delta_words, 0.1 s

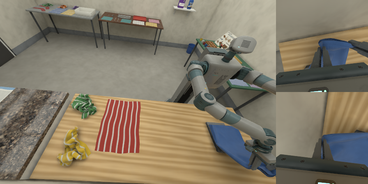R 812 723 37, 24 85 -46, 5 47 88, 6. L 939 725 30, -19 93 -31, -98 -17 11, 7. Base. Camera 1752, 8 77 63, 99 -11 0

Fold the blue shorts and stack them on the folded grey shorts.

R up 2 tipaway 0 close 1 L up 2 away 1 tipaway 0 open 1 B500500500
